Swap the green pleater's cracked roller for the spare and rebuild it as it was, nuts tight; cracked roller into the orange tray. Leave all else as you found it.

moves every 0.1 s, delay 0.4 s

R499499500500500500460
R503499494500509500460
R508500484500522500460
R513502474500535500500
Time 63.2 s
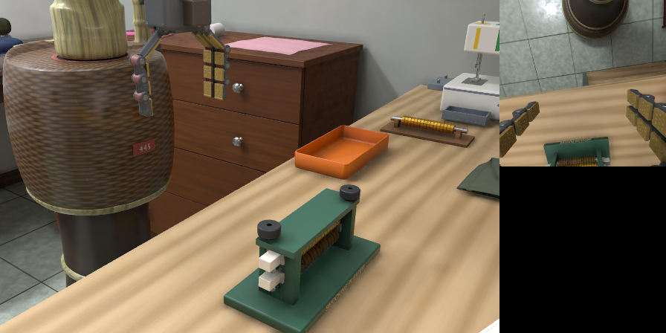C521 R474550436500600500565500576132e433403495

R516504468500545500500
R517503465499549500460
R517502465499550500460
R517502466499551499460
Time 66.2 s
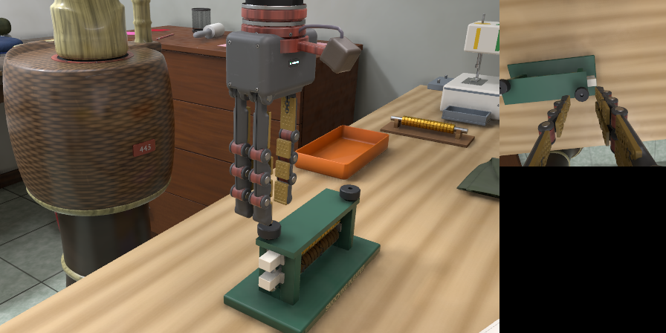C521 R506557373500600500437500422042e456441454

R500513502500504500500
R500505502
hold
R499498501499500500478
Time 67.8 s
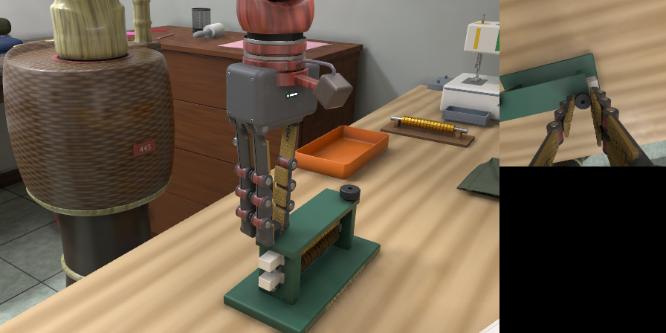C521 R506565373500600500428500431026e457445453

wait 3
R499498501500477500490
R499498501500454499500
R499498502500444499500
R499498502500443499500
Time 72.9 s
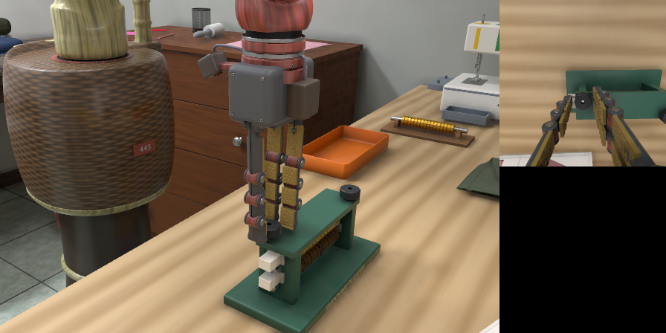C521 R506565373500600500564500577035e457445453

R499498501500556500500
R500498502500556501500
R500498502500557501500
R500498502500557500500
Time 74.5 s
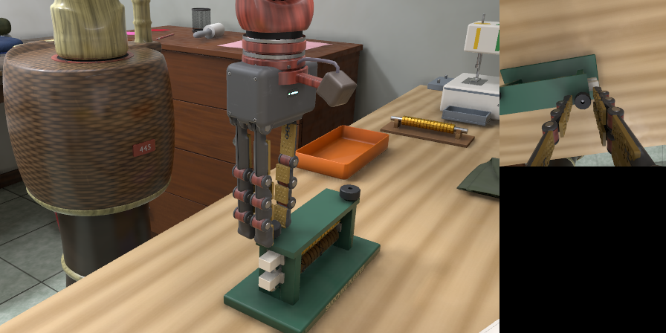C521 R506565373500600501431501427034e457446453

R500498502500500500493
R500498502500500500504
hold
hold
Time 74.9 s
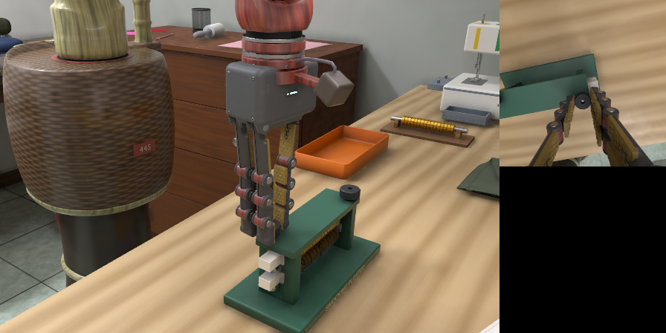C521 R506565373500600500430500429026e457445453

hold
R500498502500477500500
R500498502500454500500
R500498502500444500500
R500498502500443500500
R500498502500443500500
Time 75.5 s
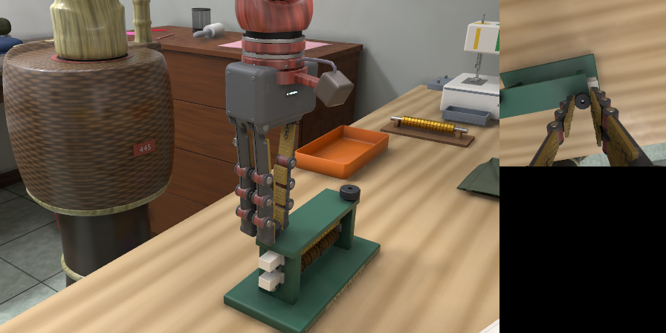C521 R506565373500600500430500429025e457445453

R499498502500444500500
R499498502500444499500
R499498502500444499500
R499498502500443500500
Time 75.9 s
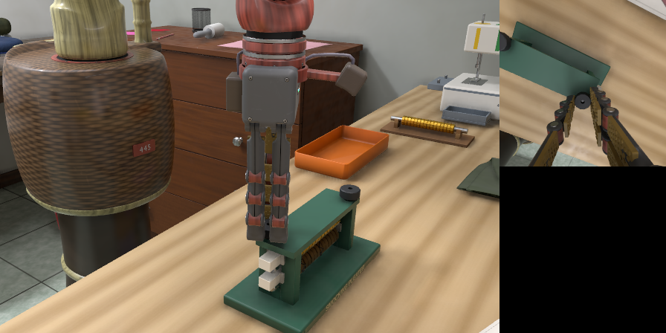C521 R506565373500600500497500400025e457446453

R499498502500443500500
R499498502500444500500
R499498502500444500500
R499498502500443500500
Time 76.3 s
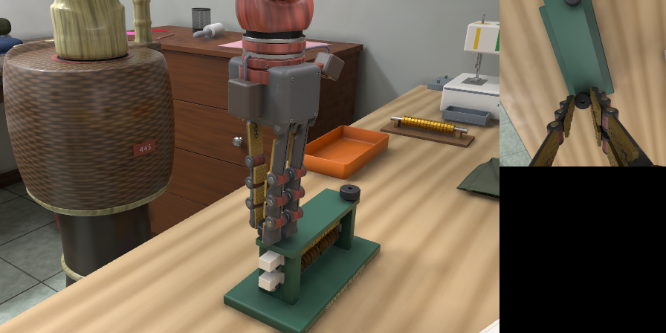C521 R506565373500600500572500430025e457445453

R499498502500443500500
R499498502500444500500
R499498502500444500500
R499498502501443500500
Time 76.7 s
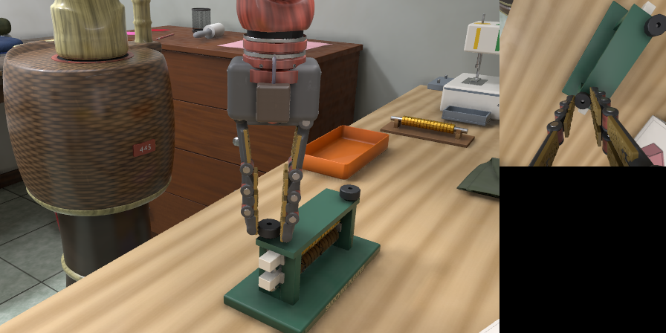C521 R506565373500600500600500506025e457445453

R499498502501443500500
R499498502500444500500
R499498501500444499500
R499498501501443500500
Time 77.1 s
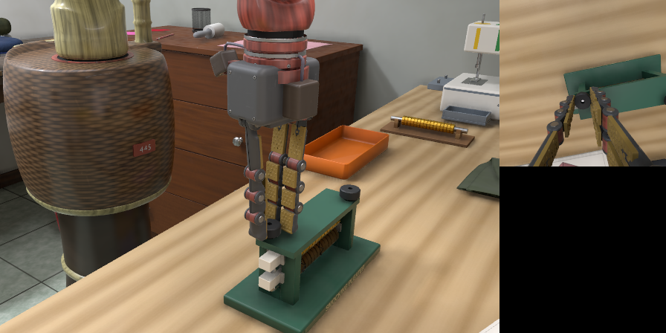C521 R507565373500600499562500578025e457445453

R499498501500443500500
R499498501500443500500
R499498501500444500500
R499498501500444500500
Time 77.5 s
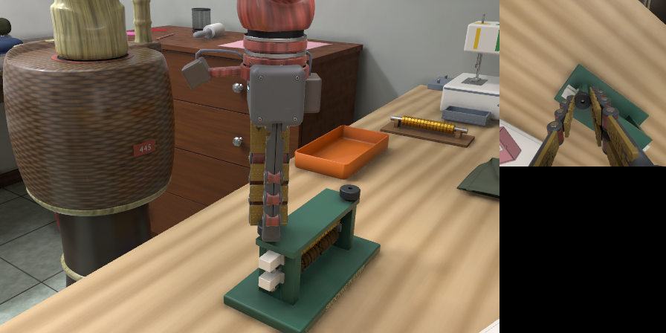C521 R506565373500600500484500599025e457445453

R499498501500443500500
R499498501500443500500
R500498501500447500510
R500498501500465500500
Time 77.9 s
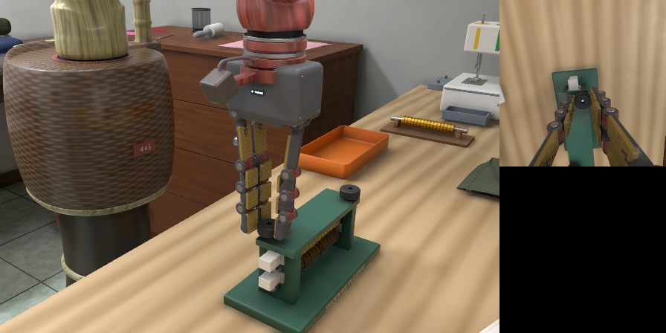C521 R506565373500600500416500554025e457446453

R500498501500488500500
R500498501500519500500
R499498502500543500500
R499498502500555500500
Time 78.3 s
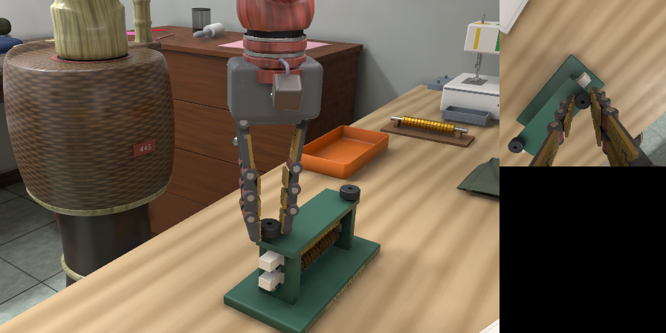C521 R506565373500600500403500476025e457446453

R500497502500557500500
R500498501500557500500
R500498501499556500500
R500498501500556501500
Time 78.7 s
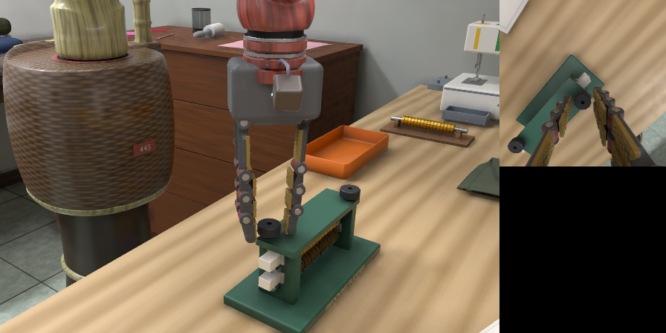C521 R506565373500600500400500494035e457446453

R500498502500557501500
R500498502500557500500
R499498502500557500500
R499497501500557500500
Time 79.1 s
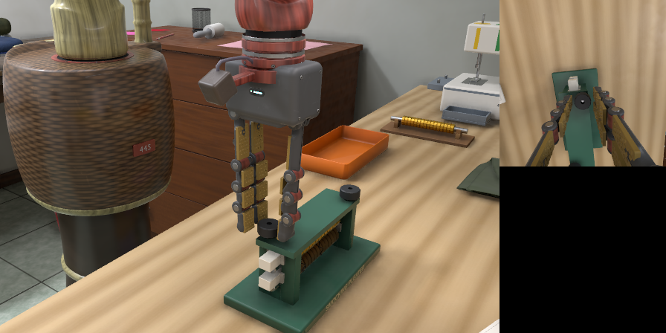C521 R506565373501600500429500570035e457446453

R499498501500556501500
R500498501500556501500
R500499502499557500500
R500498502499557500500
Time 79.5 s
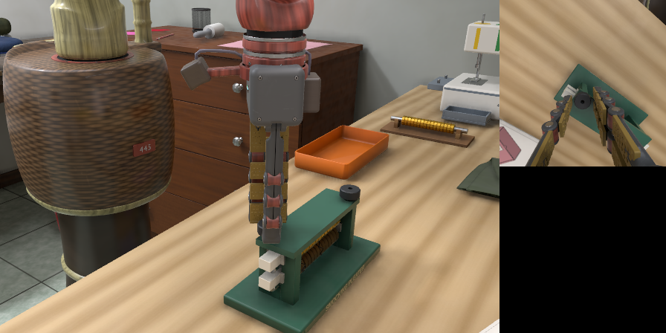C521 R506564373500600500505500600035e457446453

R499498502500556500500
R500497501500556500500
R500498501500557500500
R500498502500557500500
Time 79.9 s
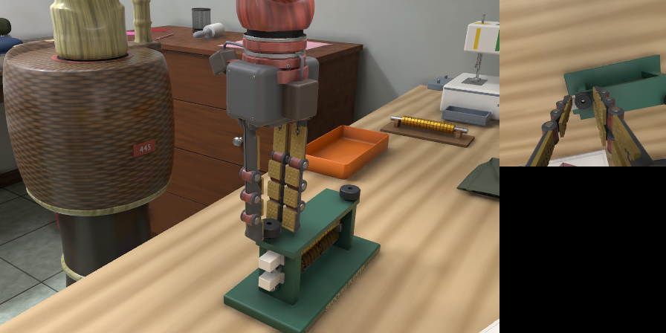C521 R506565373500600500577500563035e457446453

R499498502500557500500
R499498502500557500500
R500498501500556500500
R500498502500556501500
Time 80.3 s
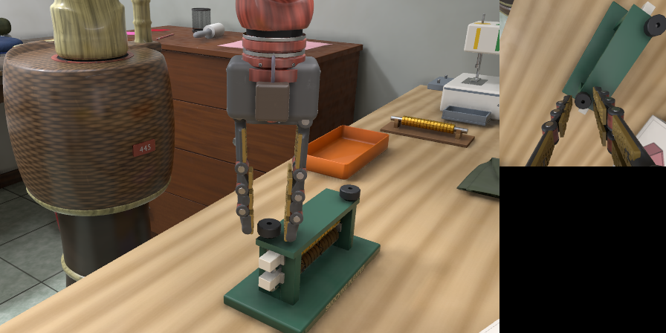C521 R506564373500600500599500485035e457446453

R500498502500557501500
R500498502499557500500
R500498501499557500486
R500498501500556500500
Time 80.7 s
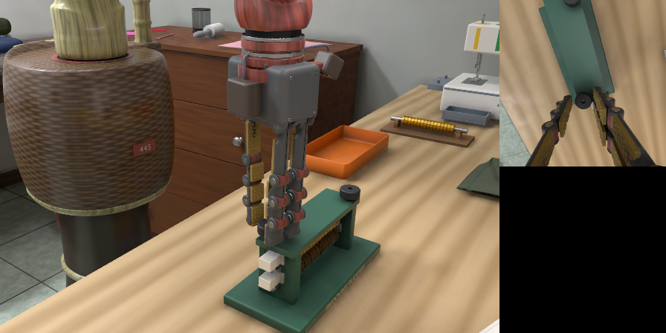C521 R506565373500600500555500417035e457446453

R500498501500553500500
R500498501500534500500
Re504501496
hold
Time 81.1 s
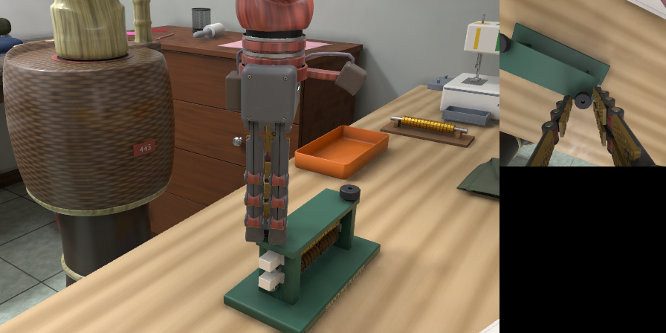C521 R506565373500600500475500403035e457446453

R499498501499500500492
hold
hold
R499498501500476500504
